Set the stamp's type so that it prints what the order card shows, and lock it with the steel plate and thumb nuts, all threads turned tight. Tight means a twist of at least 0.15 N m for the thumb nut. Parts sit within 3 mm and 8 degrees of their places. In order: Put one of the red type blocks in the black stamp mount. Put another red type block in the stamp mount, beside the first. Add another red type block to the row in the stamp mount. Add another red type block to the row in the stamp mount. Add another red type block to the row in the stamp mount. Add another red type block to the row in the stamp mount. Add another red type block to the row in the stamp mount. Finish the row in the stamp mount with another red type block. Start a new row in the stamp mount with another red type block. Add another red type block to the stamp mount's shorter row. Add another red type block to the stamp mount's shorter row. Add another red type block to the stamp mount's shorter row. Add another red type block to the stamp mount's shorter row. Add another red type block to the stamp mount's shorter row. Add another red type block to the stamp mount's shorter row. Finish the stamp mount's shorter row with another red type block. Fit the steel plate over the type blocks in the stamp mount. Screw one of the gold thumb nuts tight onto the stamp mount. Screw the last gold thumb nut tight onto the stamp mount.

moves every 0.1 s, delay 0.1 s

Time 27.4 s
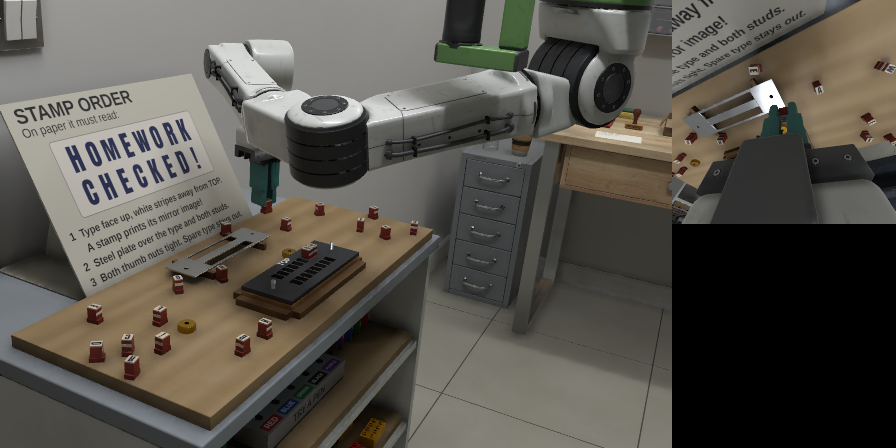C520 R475600529499600500550500587013e502552449

R519500466500451499500e519495466
R518500466500450500500e521499468
R518499466500450500500e523503470
R519500466500451499500e524494469
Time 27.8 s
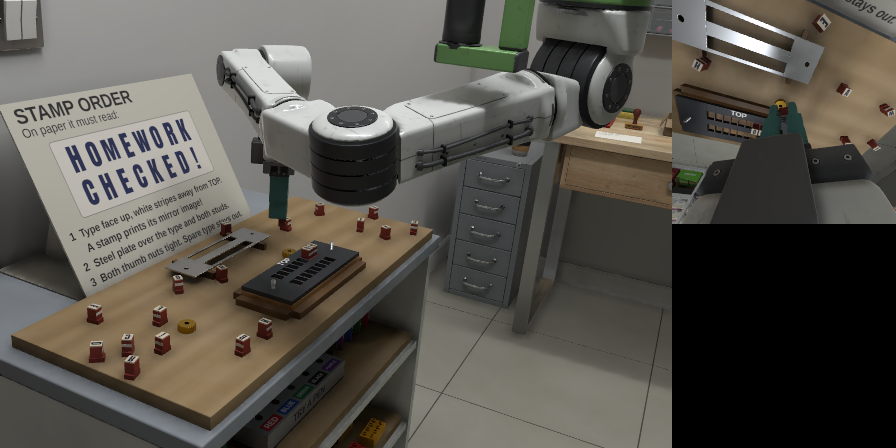C520 R482599514499600500479500598013e511552435

R519500466500451499500e526494469
R518500467500452499500e527502473
R514502474500461500500e523508481
R510504482500473500500e518507486
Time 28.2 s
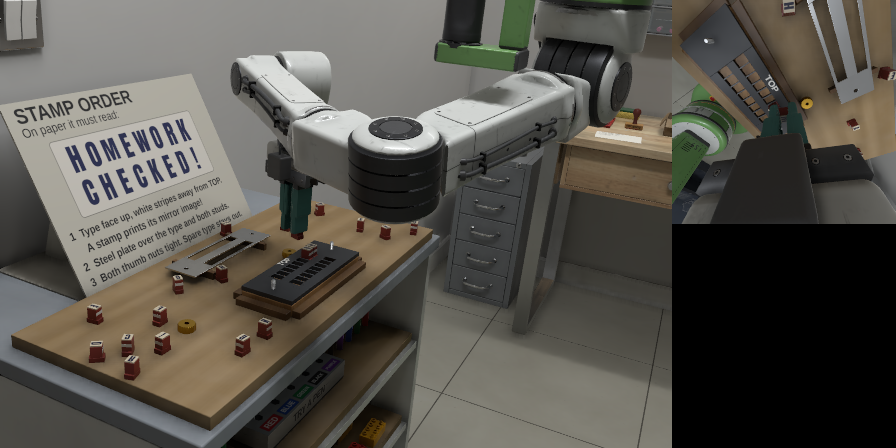C520 R490600500500600500421500561013e521552423

R505503491500486500500e509504494
hold
hold
hold
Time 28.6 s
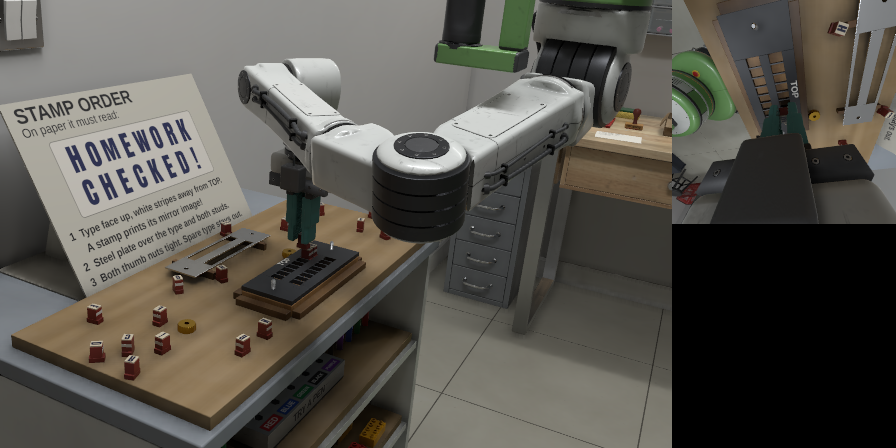C520 R491601497500600500411500545013e524553421

R500506500
R500511500
R500513500
R500511500
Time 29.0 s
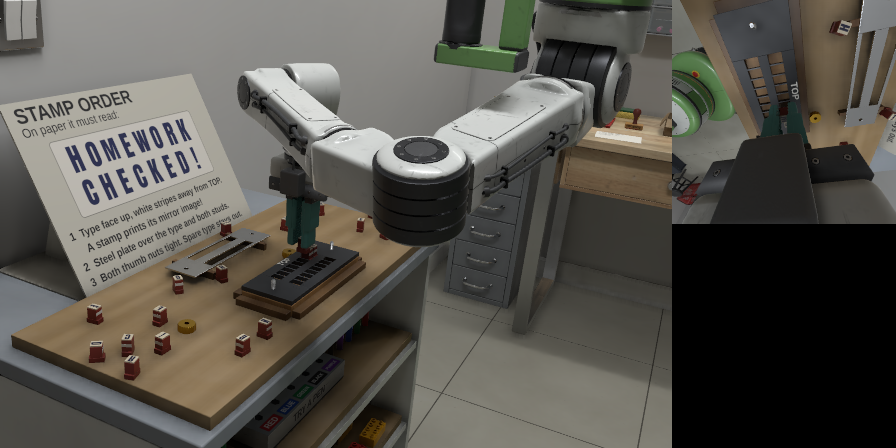C520 R491604497500600500411500546013e524555421

R500509500
R500507500
R500504500
hold
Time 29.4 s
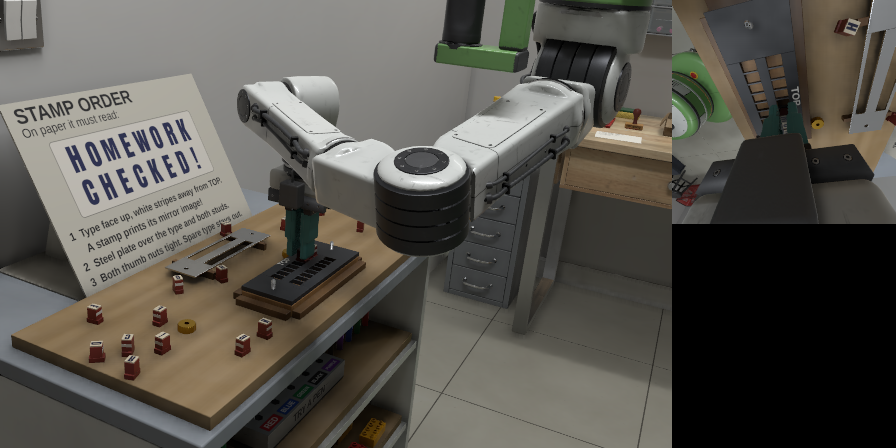C520 R491607497500600500411500546013e525557421

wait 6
R501499500500500500510
R501499500500500500508
hold
hold
hold
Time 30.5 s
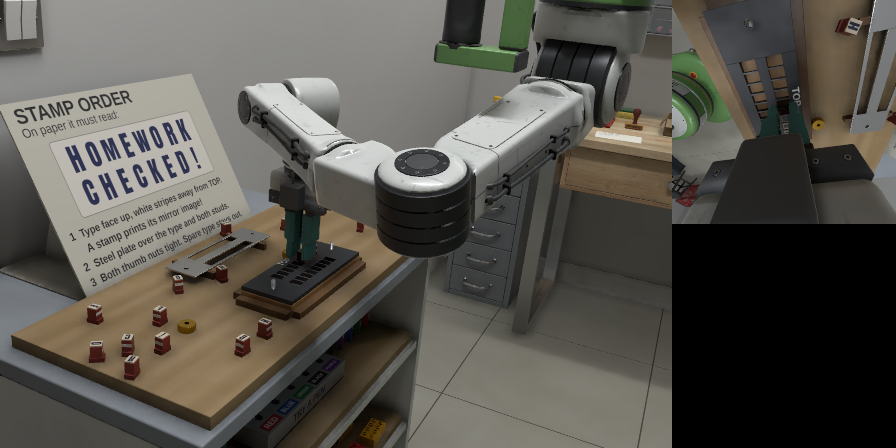C520 R492608496500600500411500546021e525557421

hold
R500495500
R500487501
R502485506500503500500
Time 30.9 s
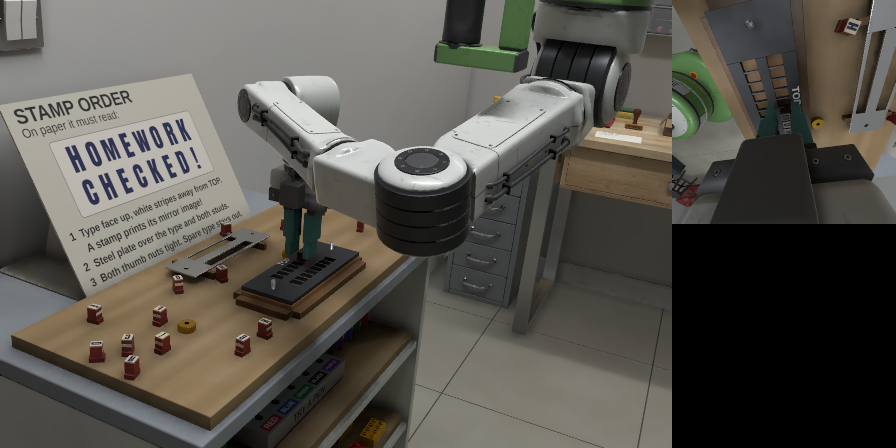C520 R492606497500600500411500546021e525557421

R507492514500509500500
R512498527500518500500e481495516
R516500542499528500500e470495527
R517500551500533500500e464495538
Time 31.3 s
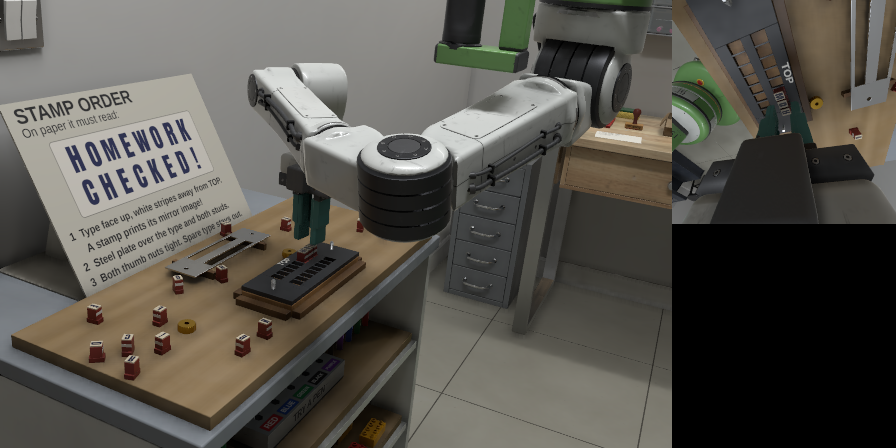C520 R495603505500600500421500562021e520554425

R517500554500534499500
R519500554500535500500
R523500554500535500500
R527500552501534500500e473498552
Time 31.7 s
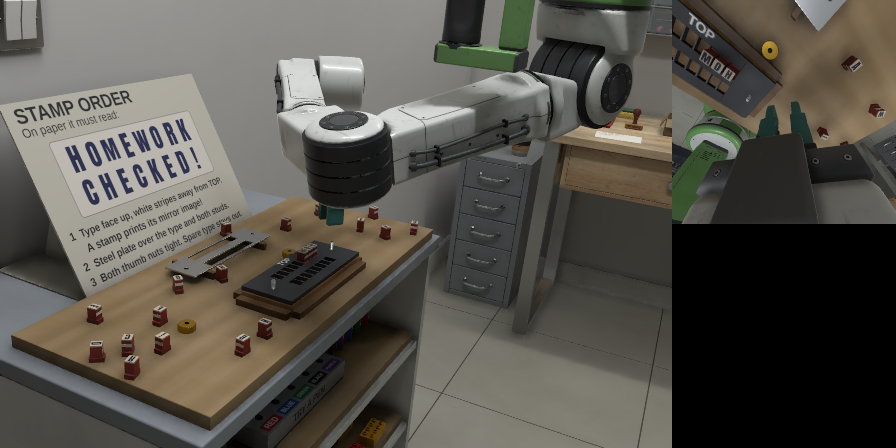C520 R505603530500600499468501595021e502553449

R529500550501534500500e476495552
R528502541500530500500
R522505530500523500500
R514505517501514499500
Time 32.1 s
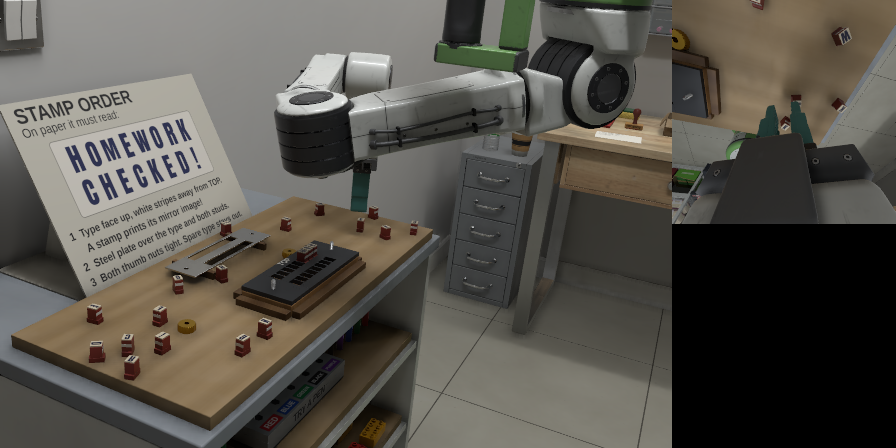C520 R517604548500600499511501599021e495552469

R506503507
R501501501500501500500
R500500500
hold
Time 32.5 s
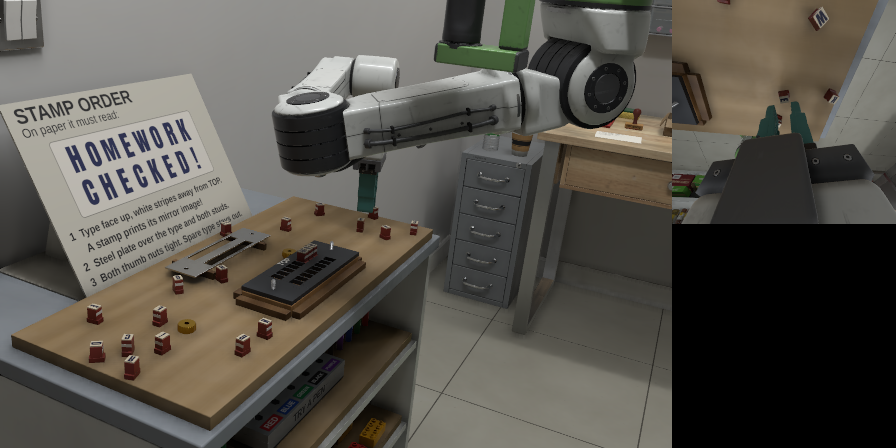C520 R518605550500600500516500599021e494553471

R500504500
R500512501500501500500
R500517501
R500516501
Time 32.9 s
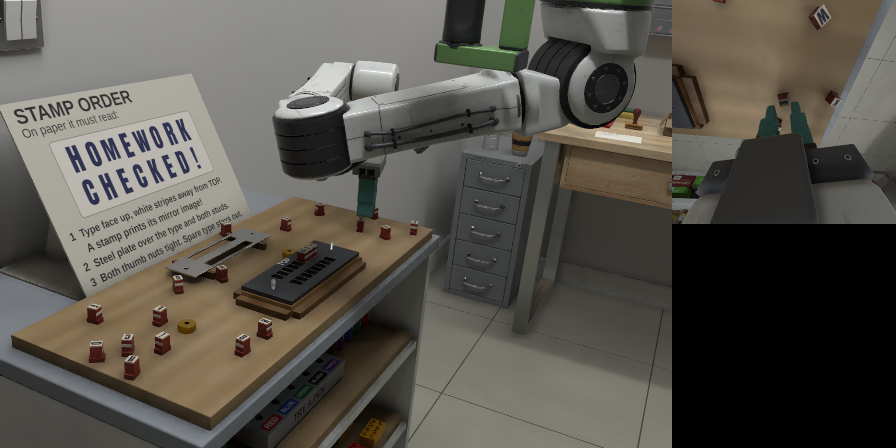C520 R518609550500600500517500598021e495554471

R500510500
R500504500
hold
hold
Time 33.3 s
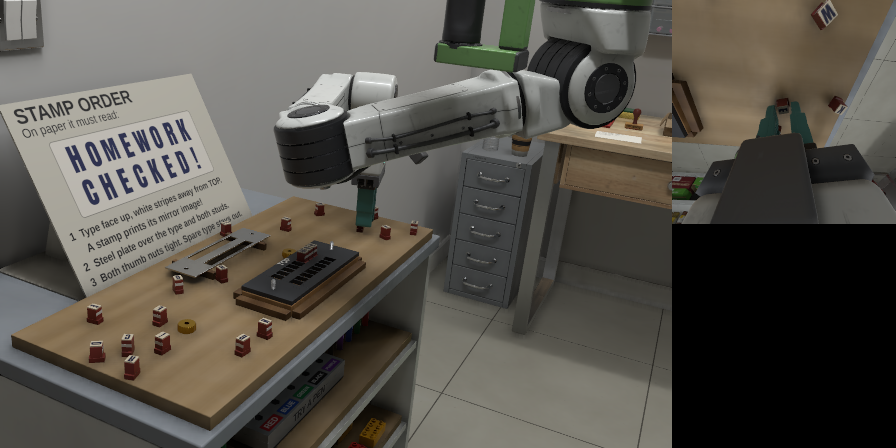C520 R518613550500600500517500598021e496557471

R501500500500500500479
hold
hold
R500499500
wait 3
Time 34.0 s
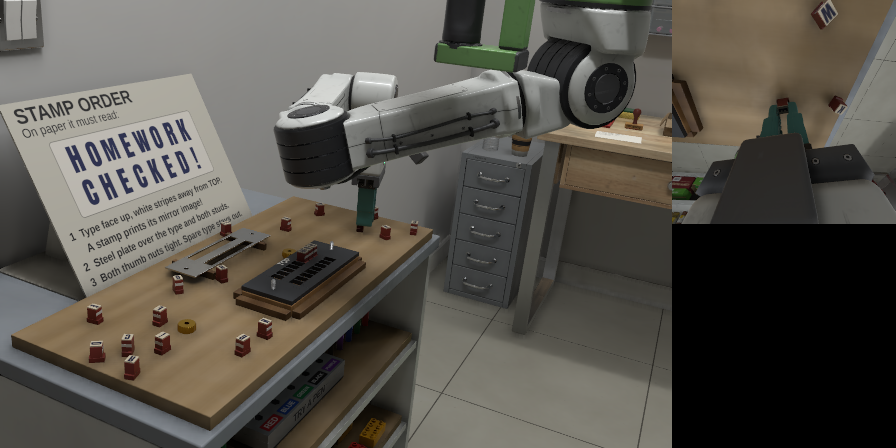C520 R518612550500600500517500598013e496557471

hold
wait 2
R500488500
R499477498500502500500e496484499
R493472491500510500500
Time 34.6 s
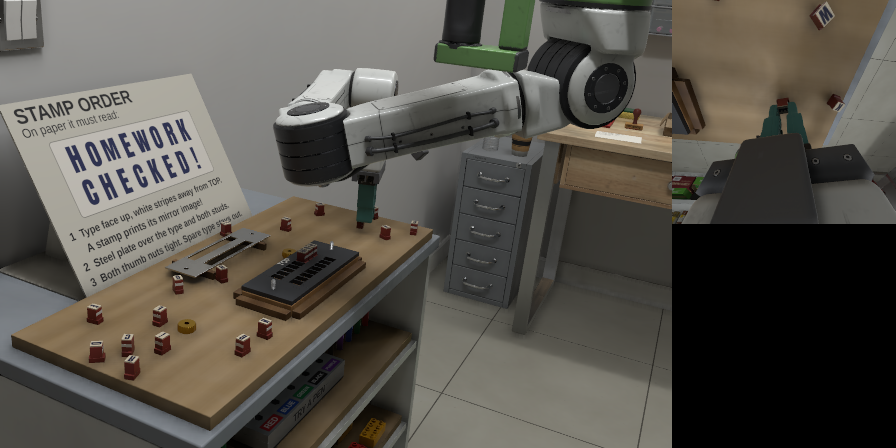C520 R518609550500600500518500598013e495556471

R486475482500519500500e501477478
R478482470500531500500e507475464
R473490460500540500500e514479453
R473495455500543500500e520491449
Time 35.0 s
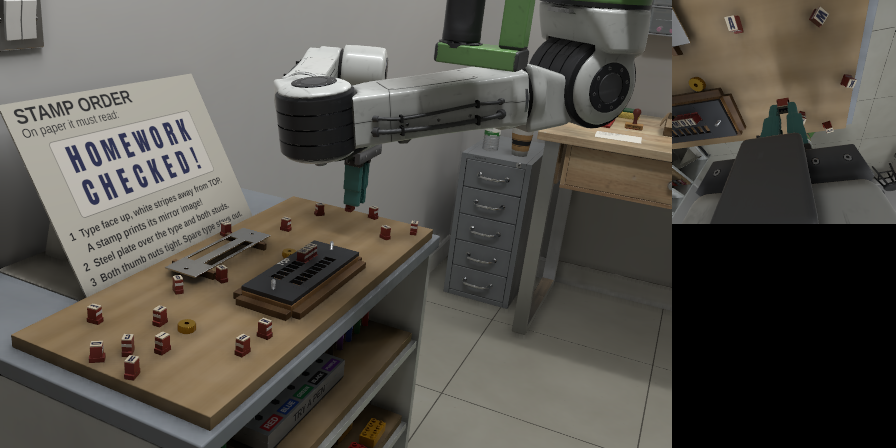C520 R509600538500600500557500582013e497544456

R476498453500543500500e525503451
R480499452500543500500e528505455
R483500452500543500500e530502457
R485500452499544500500e531501459
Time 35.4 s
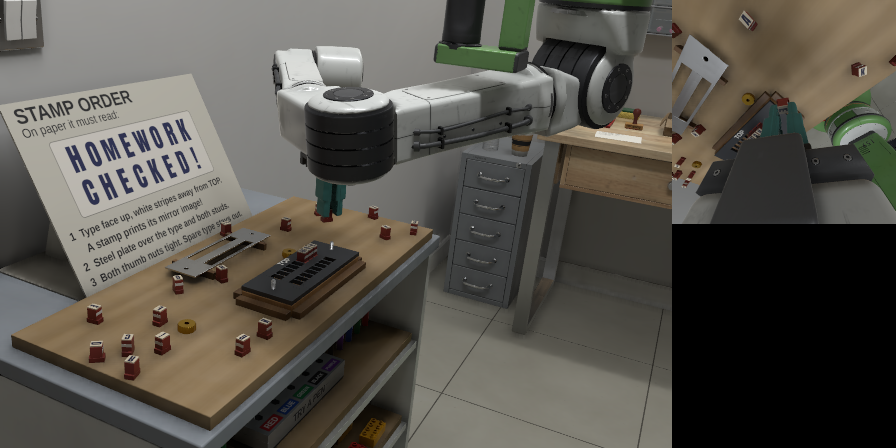C520 R501599521500600500592500540013e505545441

R484500452499544501500e532502463
R483500453500543501500e532502468
R484501458500539500500
R486503467500531500500
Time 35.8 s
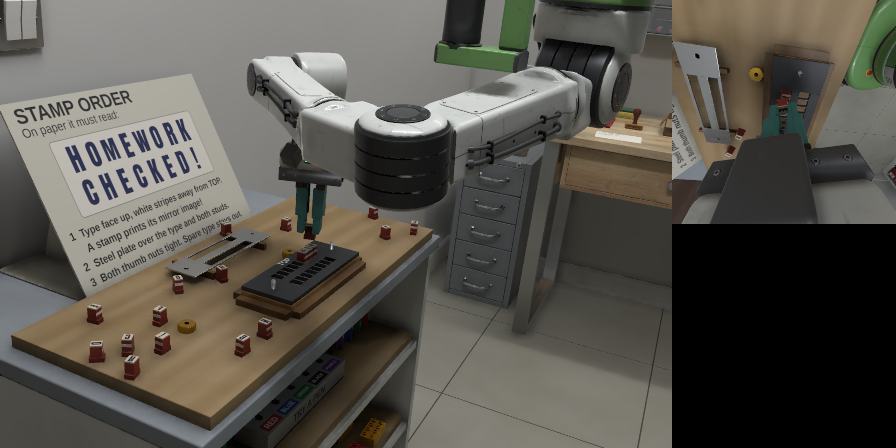C520 R492600499500600500596500472013e522546421

R491503479499520500500
R496502491499509500500
R499500498500503501500
hold
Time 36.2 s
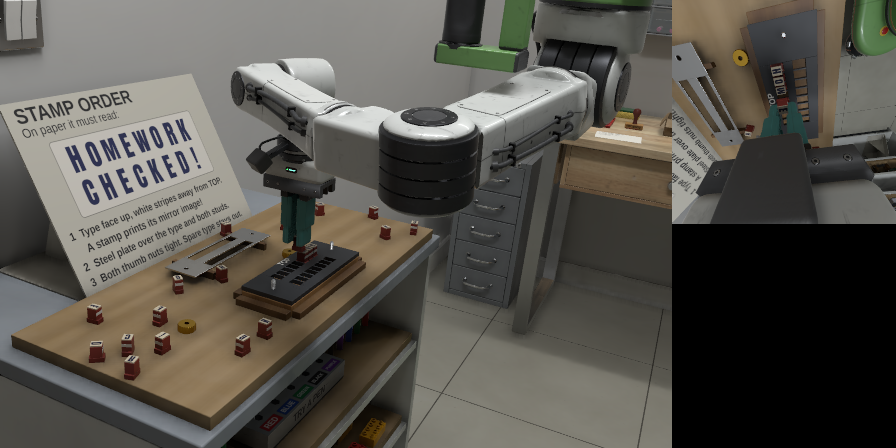C520 R490601493500600500589500455013e525545418

R500500501500500500500
R500503501
R500509500
R500513500
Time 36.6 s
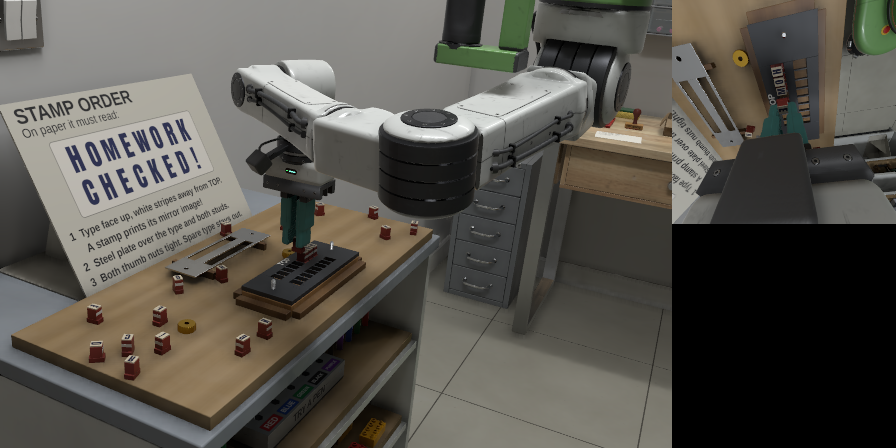C520 R490602493500600500589500455013e525546419

R500513500
R500510500500501500500
R500508500
R500506500
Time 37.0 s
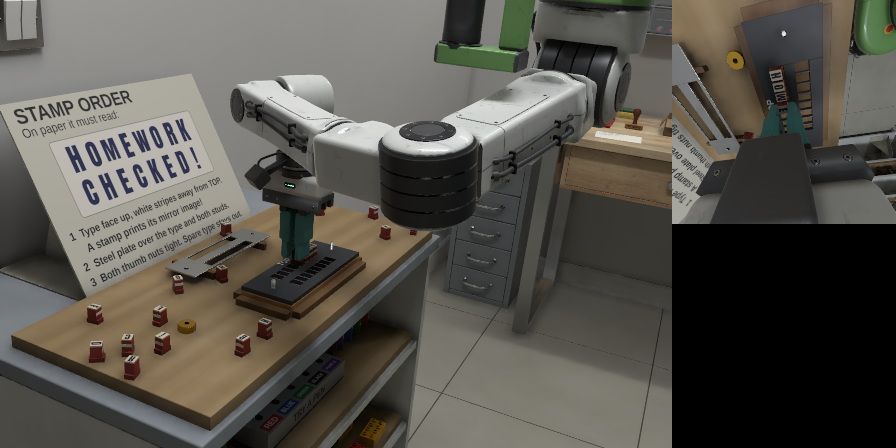C520 R490607493500600500589500454013e525549419

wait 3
R500499500500500500510
R500499500500500500508
hold
hold
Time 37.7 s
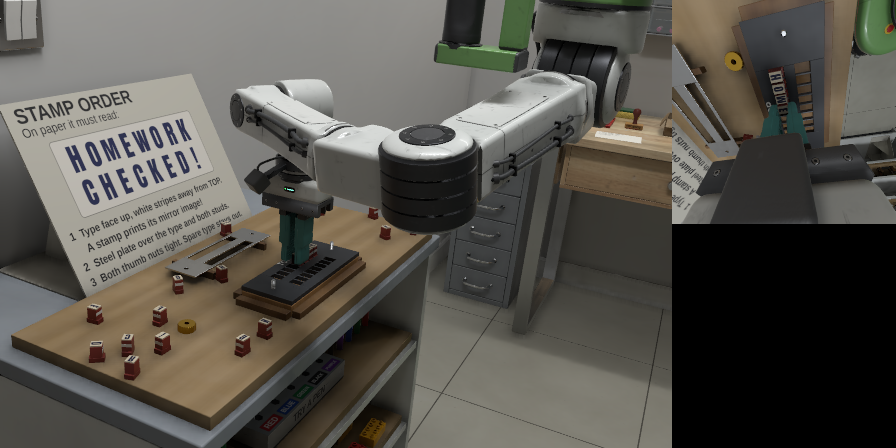C520 R489608493500600500589500454014e525550419

hold
hold
R500495500
R500487500
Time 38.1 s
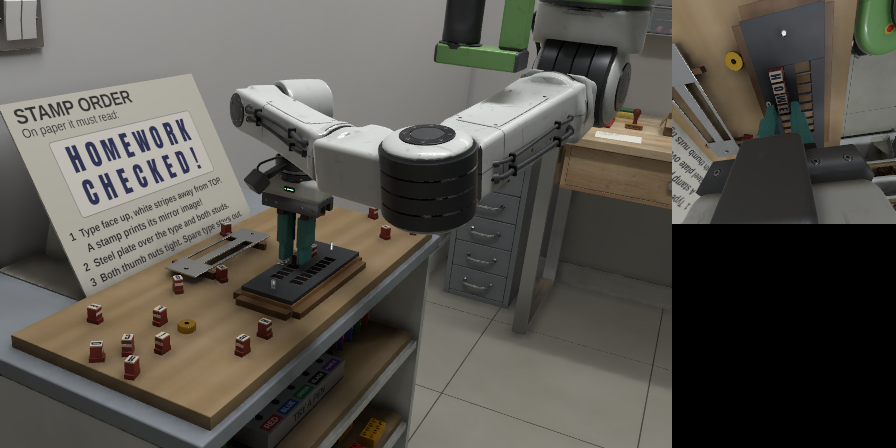C520 R489608493500600500589500454021e525550419

R501486506500498500500
R502492517500494500500
R502498532500489500500e476499521
R503500547500484500500
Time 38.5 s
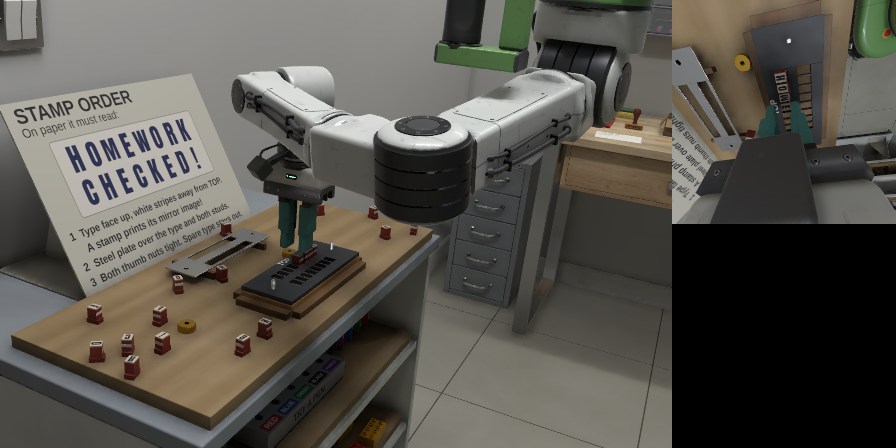C520 R490603496500600500590500457021e523548421

R504500557500481500500
R504500561500480500500
R504500560500480500500
R504500560500480500500e469505553
